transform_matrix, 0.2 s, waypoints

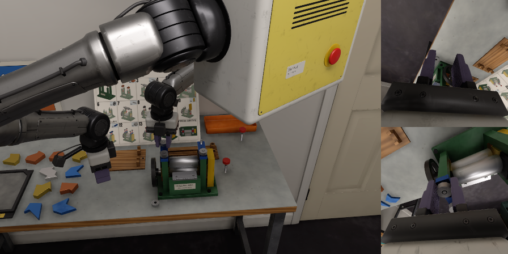R 319 96 179, 0 0 -100, -70 -72 0, 23. L 286 324 189, 0 0 -100, 97 -23 0, 31. Base. Camera -422 521 830, 66 -48 -57, -59 -81 -1
right matrix: 0.719 -0.695 0.002 0.319 -0.695 -0.719 -0.002 0.096 0.003 0.000 -1.000 0.179; gripper: 0.023
left matrix: 0.230 0.973 0.001 0.286 0.973 -0.230 -0.002 0.324 -0.002 0.002 -1.000 0.189; gripper: 0.031
base: 0.000 0.000 0.000

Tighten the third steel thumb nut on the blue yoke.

right matrix: 0.349 -0.937 0.001 0.319 -0.937 -0.349 -0.003 0.096 0.003 0.000 -1.000 0.179; gripper: 0.000
left matrix: 0.229 0.973 0.003 0.286 0.973 -0.229 -0.001 0.324 0.000 0.003 -1.000 0.189
